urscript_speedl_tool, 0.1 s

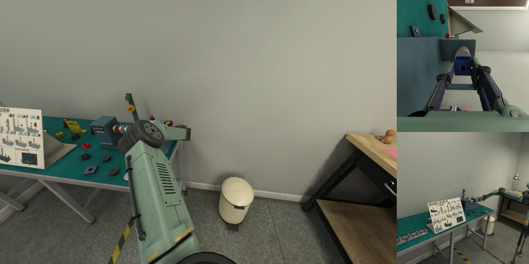R -319 436 617, -99 1 13, -1 -100 0, 35. Base. Camera 553, 0 58 81, 100 0 0

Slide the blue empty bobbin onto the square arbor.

speedl(in_tool([-0.001, -0.004, 0.037, 0.00, 0.00, 0.00]), a=5)
rq_move(191)
set_base([0.000, 0.000, 0.00])
